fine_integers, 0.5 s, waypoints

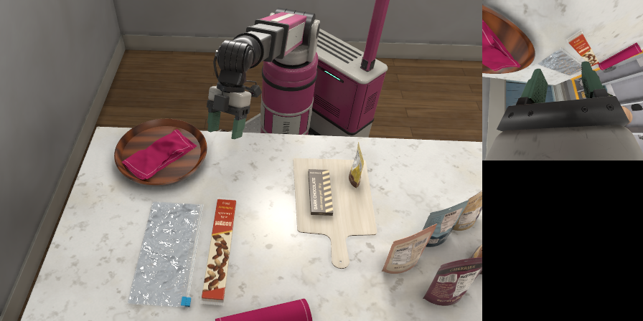R 602 391 162, 41 25 -88, -31 94 12, 60. Camera 1140 1069 986, -44 -51 -74, -75 66 -1
60200,39148,16181,-3879,26362,2687,5973

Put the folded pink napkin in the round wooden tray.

done
